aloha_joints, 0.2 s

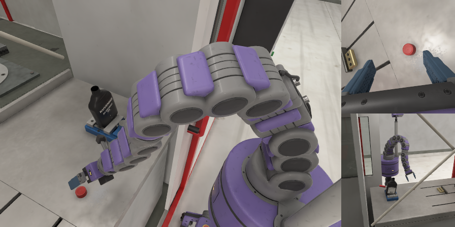R joints -16 15 -13 31 -11 -10 -103, 581 219 1031, 59 23 -77, -26 -85 -45, 94. Torso joints 246. Base. Camera 230 444 1697, 24 -68 -69, -91 -41 9
[-0.287, 0.259, -0.228, 0.543, -0.186, -0.181, -1.798, 1.00, 0.246, 0.000, 0.000, 0.000]

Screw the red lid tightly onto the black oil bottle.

[-0.278, 0.255, -0.222, 0.548, -0.200, -0.187, -1.801, 1.00, 0.246, 0.011, 0.025, -0.006]
